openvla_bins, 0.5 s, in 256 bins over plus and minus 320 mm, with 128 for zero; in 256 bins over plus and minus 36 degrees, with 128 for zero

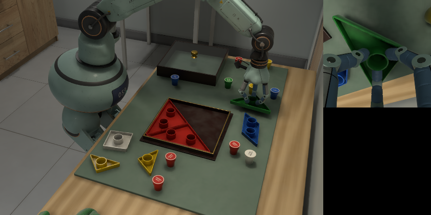R 349 -32 1398, 1 81 59, 97 -14 17, 28, tips 0 -22 146, 19 11 146, -19 11 146. Base. Camera 857, 0 -81 -59

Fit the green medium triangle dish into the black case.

90 130 107 130 203 183 23 128 128 128 128 128 128 128 128 128 128 128 128
